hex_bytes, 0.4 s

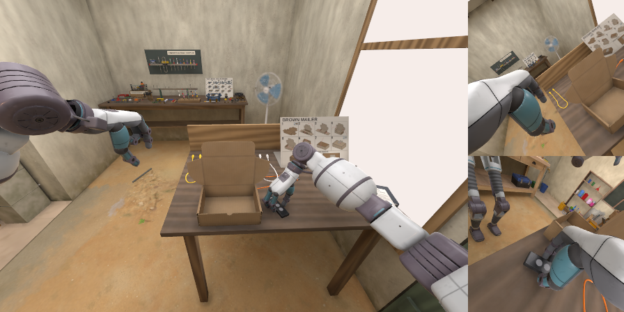R 196 573 521, 0 100 -1, -91 0 -41, 39, tips 21 28 153, 30 87 155, 6 88 154. L -274 249 431, 4 97 25, -16 25 -95, 31, tips 21 -23 153, 21 -93 155, 9 -54 93. Base. Head 0 31. Camera 1414, 0 52 85, 100 0 0

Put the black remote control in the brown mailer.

800800800800800800D2580D8887DF8007AF7EC8007DE7F9800800800800800800BE9800800800800800800800800800800800800800800
